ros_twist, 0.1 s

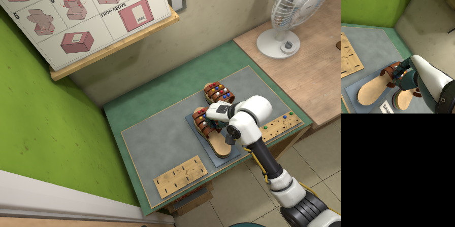R 588 -211 152, 5 2 -100, 95 32 5, 7, tips 14 34 125, 24 55 125, 7 57 126, -10 42 58, -22 41 53. Base. Camera 338 22 896, 47 -16 -87, -58 -79 -17

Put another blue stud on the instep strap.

twist: {linear: {x: -0.001, y: 0.001, z: 0.019}, angular: {x: -0.04, y: 0.13, z: 0.00}}
gripper: {position: 0.017}
thumb: {thumb_x: 0.000, thumb_y: -0.016, thumb_z: -0.005}
index: {index_x: 0.001, index_y: 0.022, index_z: 0.000}
middle: {middle_x: -0.001, middle_y: 0.032, middle_z: -0.004}
ring: {ring_x: 0.000, ring_y: -0.001, ring_z: 0.014}
little: {little_x: 0.004, little_y: -0.010, little_z: 0.010}
cmd_vel: {linear: {x: 0.000, y: 0.000}, angular: {z: 0.00}}
